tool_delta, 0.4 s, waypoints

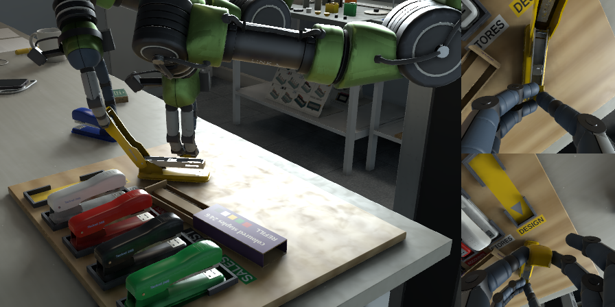R -208 291 824, 16 99 5, -16 -2 99, 30, tips 0 -17 144, 12 41 147, -12 18 150. L -72 337 804, 2 98 18, 14 -18 97, 0, tips 0 6 145, 12 -8 146, -12 -8 147. Camera 1160, 0 40 92, 100 1 0

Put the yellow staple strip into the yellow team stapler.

R500500500499501500485t500507498i500500500m500486496 L503498504t500492497i500506498m500506498
